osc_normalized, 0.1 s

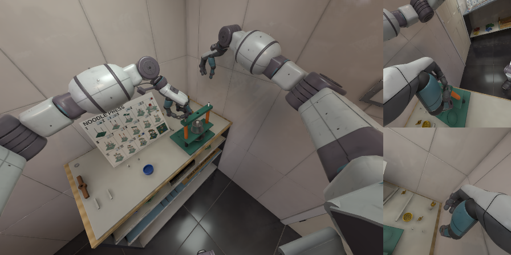R 902 -336 1182, 0 0 -100, 95 32 0, 48, tips 21 23 153, 34 92 154, 10 92 155. L 605 -85 1115, 0 1 -100, 32 95 1, 7, tips 24 -38 134, 26 -76 135, 9 -55 81. Base. Head -15 46. Camera 121 -21 1539, 67 -18 -72, -26 -97 0

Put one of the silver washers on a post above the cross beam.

[0.000, 0.000, 0.000, 0.000, 0.000, 0.000, 0.18, 0.000, 0.000, 0.000, 0.000, 0.000, 0.000, 0.000, 0.000, 0.000, 0.028, -0.044, 0.001, 0.002, 0.002, -0.046, 1.00, 0.000, 0.000, 0.000, 0.000, 0.000, 0.000, 0.000, 0.000, 0.000, 0.000, 0.000, 0.000, 0.000, 0.000]
